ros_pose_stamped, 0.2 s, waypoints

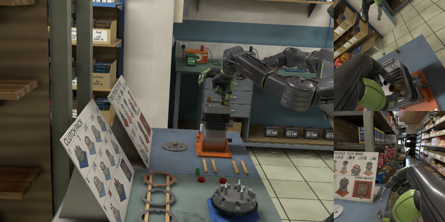R 540 -322 214, 48 62 -62, 86 -17 49, 47, tips 15 16 124, 21 78 126, 4 78 126, -13 78 122, -28 80 109. L 501 21 222, 0 0 -100, -17 99 0, 11, tips 16 -28 124, 15 -65 125, 7 -43 74, -9 -40 66, -21 -39 59. Base. Camera 733 1591 611, 0 -96 -27, -100 -1 5
right_pose: {position: {x: 0.5400, y: -0.3222, z: 0.2139}, orientation: {x: -0.630, y: -0.643, z: -0.431, w: 0.053}}
right_gripper: {position: 0.0467}
right_thumb: {thumb_x: 0.0147, thumb_y: 0.0161, thumb_z: 0.1244}
right_index: {index_x: 0.0207, index_y: 0.0775, index_z: 0.1255}
right_middle: {middle_x: 0.0038, middle_y: 0.0781, middle_z: 0.1257}
right_ring: {ring_x: -0.0127, ring_y: 0.0782, ring_z: 0.1220}
right_little: {little_x: -0.0277, little_y: 0.0798, little_z: 0.1090}
left_pose: {position: {x: 0.5010, y: 0.0212, z: 0.2221}, orientation: {x: -0.083, y: 0.997, z: -0.001, w: 0.000}}
left_gripper: {position: 0.0107}
left_thumb: {thumb_x: 0.0157, thumb_y: -0.0285, thumb_z: 0.1240}
left_index: {index_x: 0.0155, index_y: -0.0650, index_z: 0.1251}
left_middle: {middle_x: 0.0068, middle_y: -0.0434, middle_z: 0.0740}
left_ring: {ring_x: -0.0094, ring_y: -0.0399, ring_z: 0.0661}
left_little: {little_x: -0.0213, little_y: -0.0392, little_z: 0.0595}
base: {forward: 0.0000, left: 0.0000, turn_left: 0.000}

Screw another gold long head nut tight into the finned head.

right_pose: {position: {x: 0.5395, y: -0.3216, z: 0.2146}, orientation: {x: -0.630, y: -0.644, z: -0.431, w: 0.052}}
right_gripper: {position: 0.0468}
right_thumb: {thumb_x: 0.0148, thumb_y: 0.0162, thumb_z: 0.1244}
right_index: {index_x: 0.0207, index_y: 0.0773, index_z: 0.1255}
right_middle: {middle_x: 0.0037, middle_y: 0.0780, middle_z: 0.1257}
right_ring: {ring_x: -0.0127, ring_y: 0.0783, ring_z: 0.1219}
right_little: {little_x: -0.0277, little_y: 0.0800, little_z: 0.1090}
left_pose: {position: {x: 0.5001, y: 0.0222, z: 0.2217}, orientation: {x: -0.082, y: 0.997, z: -0.001, w: 0.000}}
left_gripper: {position: 0.0027}
left_thumb: {thumb_x: 0.0152, thumb_y: -0.0327, thumb_z: 0.1230}
left_index: {index_x: 0.0160, index_y: -0.0605, index_z: 0.1241}
left_middle: {middle_x: 0.0066, middle_y: -0.0433, middle_z: 0.0738}
left_ring: {ring_x: -0.0099, ring_y: -0.0404, ring_z: 0.0652}
left_little: {little_x: -0.0210, little_y: -0.0393, little_z: 0.0591}
